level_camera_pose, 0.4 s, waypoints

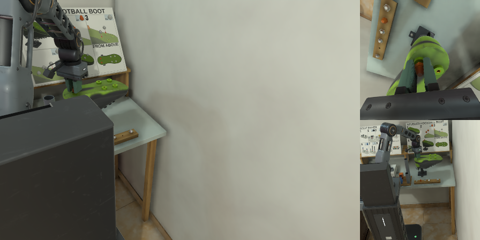R -342 472 819, 1 100 0, -97 0 22, 16. Base. Camera 689, 8 57 82, 99 -14 0
R414618455501600500403500522016 B500500500

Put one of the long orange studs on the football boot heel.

R415619455500600501409500542009
